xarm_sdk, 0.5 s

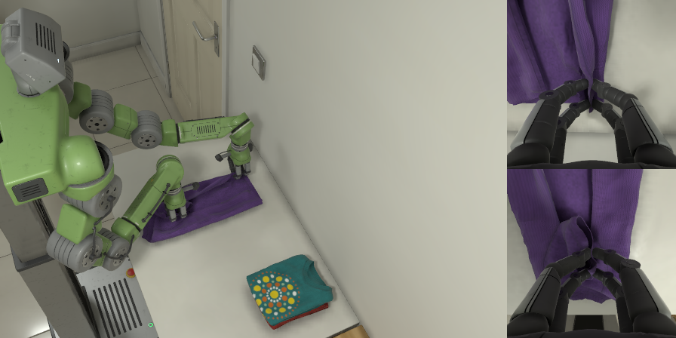R 327 -25 44, 1 1 -100, 0 -100 -1, 0, tips 18 -5 148, 18 8 147, -18 8 148, -18 -8 148. L 604 64 30, 0 0 -100, 0 100 0, 0, tips 18 4 147, 18 -11 147, -18 -8 147, -18 7 148. Base. Camera 62 -1042 1658, 29 53 -79, 90 -43 5
right.set_servo_cartesian([327.1, -24.8, 44.3, -179.3, -0.4, 0.0])
right.set_gripper_position(0)
right.move_thumb(17.9, -5.4, 148.0)
right.move_index(18.4, 8.1, 147.5)
right.move_middle(-18.4, 7.8, 147.7)
right.move_ring(-18.4, -7.7, 148.0)
left.set_servo_cartesian([604.1, 64.2, 29.5, 179.9, 0.1, -179.7])
left.set_gripper_position(0)
left.move_thumb(18.4, 4.3, 147.3)
left.move_index(18.4, -11.5, 147.1)
left.move_middle(-18.4, -7.8, 147.1)
left.move_ring(-18.4, 7.4, 147.7)
base.move(0.0, 0.0, 0.0)

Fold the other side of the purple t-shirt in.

right.set_servo_cartesian([326.9, -26.9, 41.5, -180.0, -0.1, 0.0])
right.move_thumb(18.0, -3.4, 142.9)
right.move_index(18.4, 0.2, 140.5)
right.move_middle(-18.4, -0.2, 140.7)
right.move_ring(-18.4, 0.3, 141.0)
left.set_servo_cartesian([604.3, 63.6, 29.0, 180.0, 0.1, -179.8])
left.move_thumb(18.4, 3.3, 143.3)
left.move_index(18.4, -0.5, 141.1)
left.move_middle(-18.4, 0.2, 141.1)
left.move_ring(-18.4, -0.6, 140.7)
base.move(0.1, 0.0, 0.0)
